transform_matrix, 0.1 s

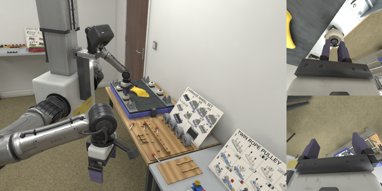R 406 -448 437, 0 0 -100, 0 -100 0, 94. L 143 629 138, 0 0 -100, -42 -91 0, 24. Base. Camera 602 -872 932, -18 87 -46, 97 23 7
right matrix: 1.000 0.001 0.000 0.406 0.001 -1.000 -0.001 -0.448 0.000 0.001 -1.000 0.437; gripper: 0.094
left matrix: 0.905 -0.425 0.001 0.143 -0.425 -0.905 0.003 0.629 -0.001 -0.003 -1.000 0.138; gripper: 0.024
base: 0.000 0.000 0.000

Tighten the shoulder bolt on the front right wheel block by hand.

left matrix: 0.905 -0.425 0.001 0.143 -0.425 -0.905 0.003 0.629 0.000 -0.003 -1.000 0.131
